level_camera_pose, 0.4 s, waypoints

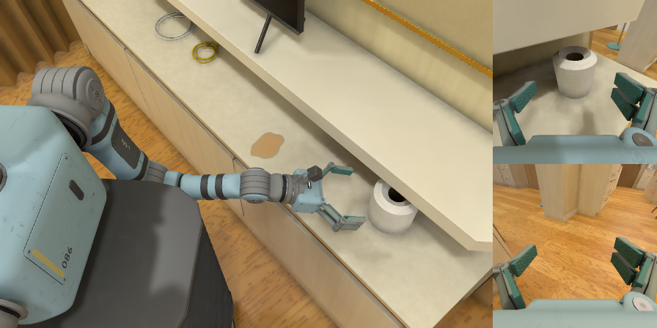R -139 933 -38, 86 29 -42, -42 -7 -90, 120. L 170 879 484, 95 33 2, 2 0 -100, 120. Camera 978, -7 83 55, 100 8 0
R465733240586529458458493410120 L542720371595533502502500400120

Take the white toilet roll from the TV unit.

L568731371595532502502500400120
